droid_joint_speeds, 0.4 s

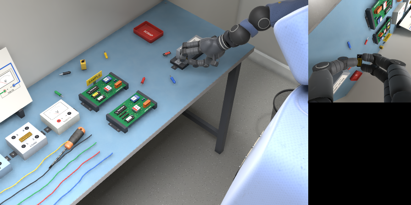R joints 83 85 -101 130 -28 -22 75, 684 -385 127, 66 31 -68, 45 56 69, 7, tips 0 -16 159, 15 14 160, -15 14 160. Torso joints 715. Base. Camera -119 744 1373, 44 -51 -74, -75 -66 1

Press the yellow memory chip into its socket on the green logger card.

[0.17, -0.18, -0.15, 0.02, 0.00, 0.03, -0.77, 1.00, 0.000, 0.000, 0.000, 0.000, -0.003, -0.001, 0.000, 0.000, 0.000, 0.000, 0.000, 0.000, 0.000]
